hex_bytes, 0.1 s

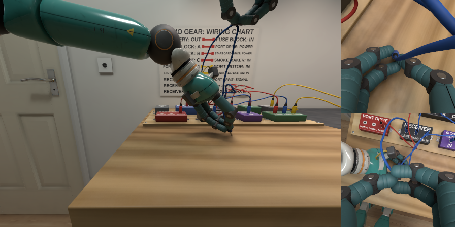R 136 -124 267, -14 91 40, 96 3 27, 0, tips 0 -10 129, 12 -1 130, -12 -2 129. L 140 90 276, 66 75 6, 38 -26 -89, 0, tips 0 6 145, 12 -14 148, -12 -3 144. Base. Head 0 13. Camera 123, 0 22 98, 100 0 0

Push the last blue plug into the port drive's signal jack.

800800800800800800FEE800800800800800800800800800800800800800800800FFF800800800800800800800800800800800800800800
